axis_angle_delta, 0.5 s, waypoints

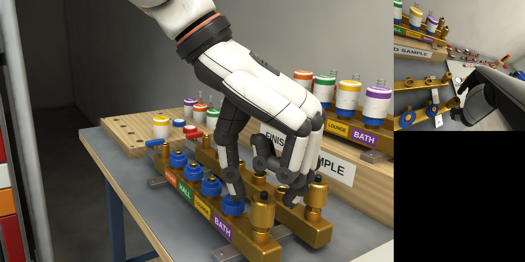R 479 -438 980, 0 0 -100, 59 -81 0, 26, tips 21 33 177, 22 100 178, 9 62 102, -14 57 90, -30 56 82. Base. Camera 153 -672 1202, 62 70 -34, 75 -66 2

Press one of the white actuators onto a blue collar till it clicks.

position: 2.7 4.3 2.5; rotation: 0.05 0.03 1.00 5.9; gripper: 2.6; thumb: 0.0 0.0 0.0; index: 0.0 0.0 0.0; middle: 0.0 0.0 0.3; ring: 0.0 0.0 0.3; little: 0.0 0.0 0.2
base: 0.0 0.0 0.0
